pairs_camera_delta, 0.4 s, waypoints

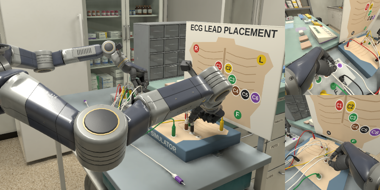R 162 76 833, -39 65 65, 73 -21 64, 0, tips 15 38 124, 16 56 125, 6 44 74, -10 40 66, -22 39 59. L -4 -23 1139, 16 95 -28, -97 9 -24, 0, tips 15 -37 124, 16 -56 125, 6 -43 74, -10 -40 66, -21 -40 59. Base. Camera 422, -1 -95 -31

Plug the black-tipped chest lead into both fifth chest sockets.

R: position x=+0 y=+13 z=+2 thumb thumb_x=+1 thumb_y=+18 thumb_z=-7 index index_x=+3 index_y=-17 index_z=-7 middle middle_x=+0 middle_y=+0 middle_z=-5 ring ring_x=+0 ring_y=+0 ring_z=-5 little little_x=+1 little_y=+1 little_z=-3 | L: position x=-1 y=+11 z=+6 thumb thumb_x=+2 thumb_y=-16 thumb_z=-6 index index_x=+3 index_y=+17 index_z=-7 middle middle_x=+0 middle_y=-1 middle_z=-4 ring ring_x=+0 ring_y=+0 ring_z=-4 little little_x=+1 little_y=+1 little_z=-4 | base forward=+0 left=+0 turn_left=+0.0
